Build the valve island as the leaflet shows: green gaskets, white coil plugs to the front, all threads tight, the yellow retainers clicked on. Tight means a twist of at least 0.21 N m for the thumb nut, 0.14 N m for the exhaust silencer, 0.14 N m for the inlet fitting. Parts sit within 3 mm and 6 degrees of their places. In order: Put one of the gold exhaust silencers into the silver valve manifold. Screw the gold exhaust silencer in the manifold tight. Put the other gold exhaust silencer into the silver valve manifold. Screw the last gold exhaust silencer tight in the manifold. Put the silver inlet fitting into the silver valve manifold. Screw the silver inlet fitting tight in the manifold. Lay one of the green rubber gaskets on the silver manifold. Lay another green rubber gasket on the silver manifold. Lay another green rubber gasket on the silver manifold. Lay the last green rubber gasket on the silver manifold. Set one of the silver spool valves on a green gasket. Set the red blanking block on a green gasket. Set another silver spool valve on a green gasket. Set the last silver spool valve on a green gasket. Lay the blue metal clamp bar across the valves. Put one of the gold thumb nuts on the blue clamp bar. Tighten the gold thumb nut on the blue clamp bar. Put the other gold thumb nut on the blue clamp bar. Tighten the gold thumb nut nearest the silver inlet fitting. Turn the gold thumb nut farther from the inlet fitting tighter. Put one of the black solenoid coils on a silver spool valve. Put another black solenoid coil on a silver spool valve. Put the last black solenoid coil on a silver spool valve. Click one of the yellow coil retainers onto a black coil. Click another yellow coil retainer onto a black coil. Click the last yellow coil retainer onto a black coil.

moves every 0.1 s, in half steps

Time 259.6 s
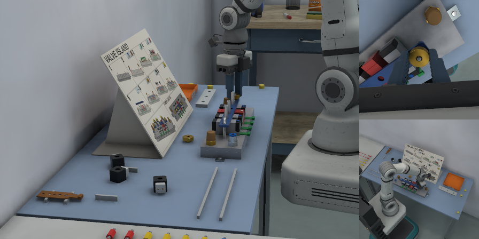C517 R541614679500600499577500564029e593493634

R500500500502626499500
R500500500502626499500
R500500500502626499500
R500500500502626499500
R500500500502628499500
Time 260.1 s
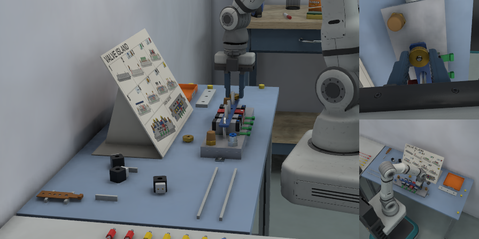C517 R541614679500600500592500460029e593493633

R499500498500628500500
R499500498500626500500
R499500498500626500500
R499500498500626500500
R499500498500628500500
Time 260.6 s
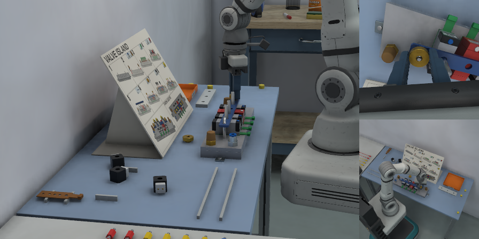C517 R541614679500600500506500400029e593493633

R500500500500628500500
R500500500500600500500
R500500500500552500500
R500500500500516500500
hold
